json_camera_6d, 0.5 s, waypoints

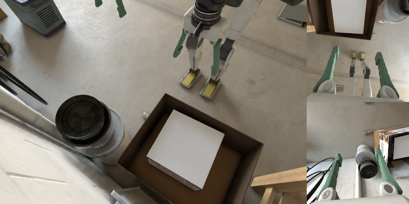R -171 -376 696, 4 48 88, 82 49 -30, 113. L 135 -131 565, 5 48 88, -81 -50 32, 124. Camera 1311, -5 -48 -88
{"right": {"position": [-0.171, -0.376, 0.696], "rotation": [0.573, -0.732, 0.369, 0.818, 0.488, -0.303], "gripper": 0.113}, "left": {"position": [0.135, -0.131, 0.565], "rotation": [-0.588, 0.724, -0.359, -0.807, -0.499, 0.317], "gripper": 0.124}}

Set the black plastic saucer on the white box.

{"right": {"position": [-0.183, -0.330, 0.675], "rotation": [0.355, -0.808, 0.470, 0.930, 0.357, -0.087], "gripper": 0.094}, "left": {"position": [0.168, -0.129, 0.580], "rotation": [-0.590, 0.690, -0.418, -0.807, -0.513, 0.293], "gripper": 0.124}}
